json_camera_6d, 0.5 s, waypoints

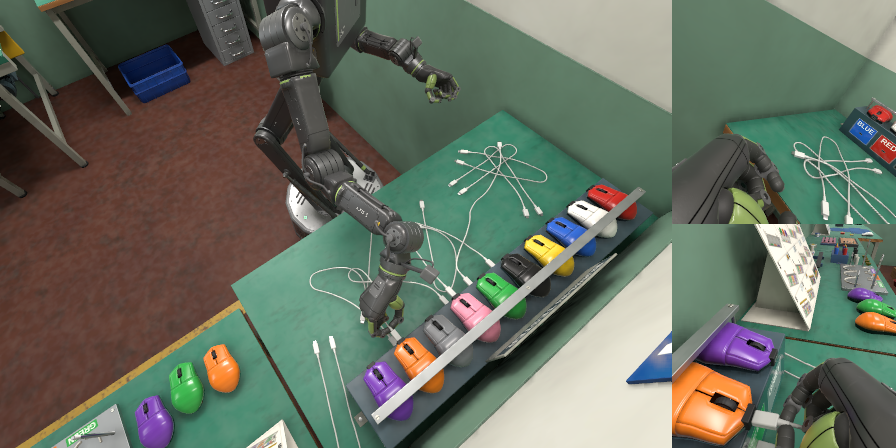R 122 240 730, 34 81 48, -85 48 -21, 0, tips 17 40 104, 20 52 106, 7 45 63, -10 43 56, -22 42 51. L 354 -392 1062, 18 98 -1, -98 18 -4, 10, tips 17 -29 106, 17 -65 108, 6 -43 74, -10 -40 66, -21 -39 59. Base. Camera 855, -5 -48 -87
{"right": {"position": [0.122, 0.240, 0.730], "rotation": [0.398, 0.339, -0.852, -0.851, 0.483, -0.206], "gripper": 0.000, "thumb": [0.017, 0.040, 0.104], "index": [0.020, 0.052, 0.106], "middle": [0.007, 0.045, 0.063], "ring": [-0.010, 0.043, 0.056], "little": [-0.022, 0.042, 0.051]}, "left": {"position": [0.354, -0.392, 1.062], "rotation": [0.038, -0.020, -0.999, -0.982, 0.183, -0.041], "gripper": 0.010, "thumb": [0.017, -0.029, 0.106], "index": [0.017, -0.065, 0.108], "middle": [0.006, -0.043, 0.074], "ring": [-0.010, -0.040, 0.066], "little": [-0.021, -0.039, 0.059]}, "base": [0.000, 0.000, 0.000]}

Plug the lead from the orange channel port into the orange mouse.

{"right": {"position": [0.125, 0.242, 0.726], "rotation": [0.411, 0.327, -0.851, -0.842, 0.493, -0.218], "gripper": 0.000, "thumb": [0.020, 0.055, 0.095], "index": [0.022, 0.037, 0.096], "middle": [0.007, 0.044, 0.063], "ring": [-0.010, 0.042, 0.056], "little": [-0.021, 0.041, 0.051]}, "left": {"position": [0.354, -0.392, 1.062], "rotation": [0.038, -0.021, -0.999, -0.982, 0.183, -0.041], "gripper": 0.010, "thumb": [0.017, -0.029, 0.106], "index": [0.017, -0.065, 0.108], "middle": [0.006, -0.044, 0.074], "ring": [-0.010, -0.040, 0.066], "little": [-0.021, -0.039, 0.059]}, "base": [0.000, 0.000, 0.000]}
